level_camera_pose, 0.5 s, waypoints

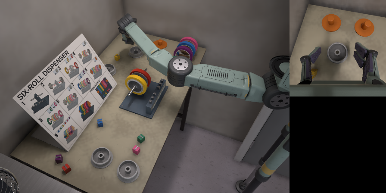R -58 792 1112, 13 83 55, 97 0 -23, 95. Base. Camera 864, -1 74 67, 100 1 0
R485698528513583555597500477095 B500500500

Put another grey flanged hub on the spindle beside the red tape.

R485709528
